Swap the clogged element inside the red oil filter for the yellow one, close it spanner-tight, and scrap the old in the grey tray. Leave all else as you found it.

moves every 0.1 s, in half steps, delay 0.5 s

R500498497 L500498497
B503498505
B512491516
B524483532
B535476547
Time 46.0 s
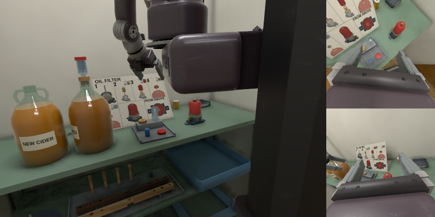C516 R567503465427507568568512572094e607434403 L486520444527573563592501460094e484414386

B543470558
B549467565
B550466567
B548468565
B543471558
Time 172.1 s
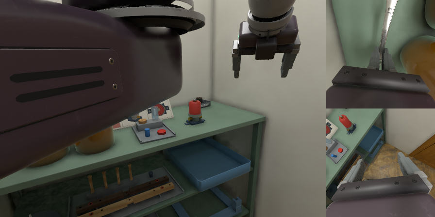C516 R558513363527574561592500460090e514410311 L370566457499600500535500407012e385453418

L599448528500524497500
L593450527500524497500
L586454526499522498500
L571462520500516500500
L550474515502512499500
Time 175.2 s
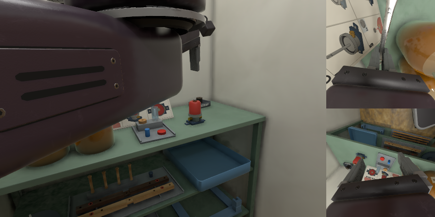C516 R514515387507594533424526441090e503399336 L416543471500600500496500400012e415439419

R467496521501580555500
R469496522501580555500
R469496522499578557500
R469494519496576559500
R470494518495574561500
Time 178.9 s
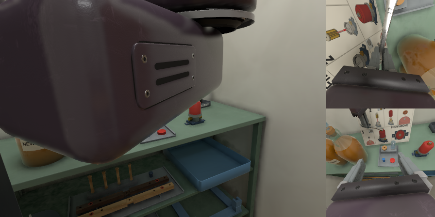C516 R499512417459558570586500551090e522412361 L437543479500600500495500400012e435439428

B556457496
B554458496
B552459497
B549462497
B544466498
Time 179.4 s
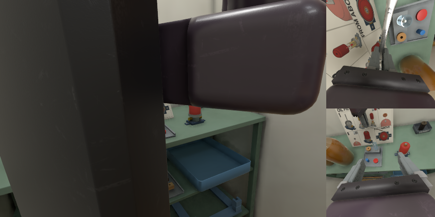C516 R530513429459558571587501550090e548412371 L468543492500600500495500400012e462439439

B538470498
B533475498
B526480498
B519485499
B511491499
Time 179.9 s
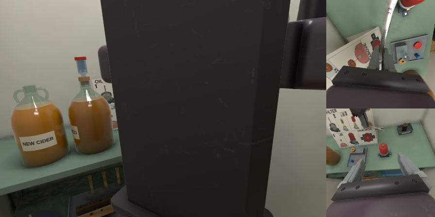C516 R567513443460558571587501549090e586412385 L506543506500600500493500400012e502439454

hold
hold
hold
hold
hold
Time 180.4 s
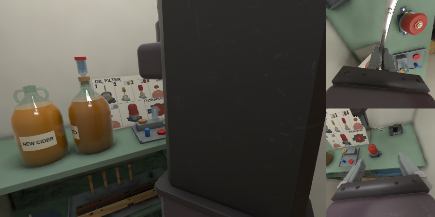C516 R582513448460558571588501548090e601412391 L522543512500600500493500400012e517438460

hold
hold
hold
L488504489500512500500
L479512482500526500500
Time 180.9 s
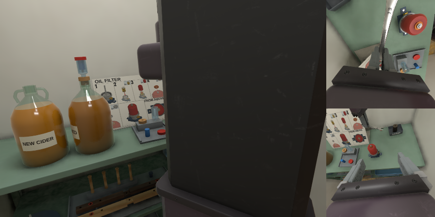C516 R581512448460558572588500548090e602412391 L521543512500600500493500400012e517439460

L466520474500542500500
L457526466500552500500
L454530463500554500500
L458530467500550500500
L473530476500534500500
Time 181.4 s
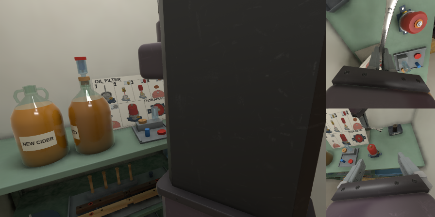C516 R581513448460558572588500548090e602412391 L519545511500600500484500401012e516439460

L490530485500516500500
L500526494
L503518497
L503510497
L505504496
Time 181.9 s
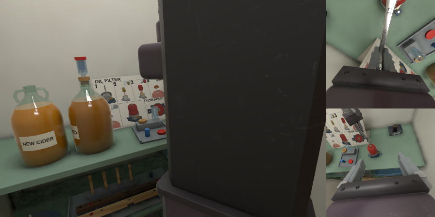C516 R581512448460558572588500548090e602412391 L508553503500600500444500417012e510441460

L508502493
L510500494
L512500492
L513500491
hold
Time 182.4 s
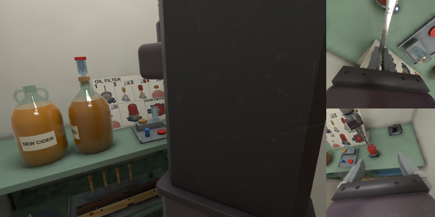C516 R582513448460558572588500548090e602412391 L509558503500600500442500419012e510444461

L505496496500502500500
hold
hold
R500498497
hold
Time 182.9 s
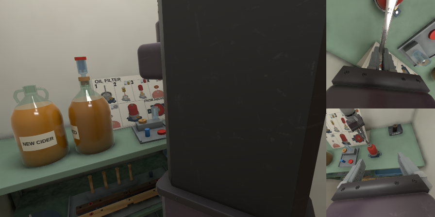C516 R582513448460558572588500548090e602412391 L511559502500600500442500418012e512444461

L500498494
hold
hold
L499496496
hold
hold
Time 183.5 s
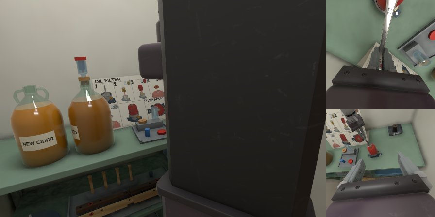C516 R582513448460558572588500548090e602412391 L511559502500600500442500419012e512444461

L507496496
L513496497498506501500
L519498507500514503500
L522500516500524500500
L525500523502530499500
L531498526502536499500
L535498525503540500500
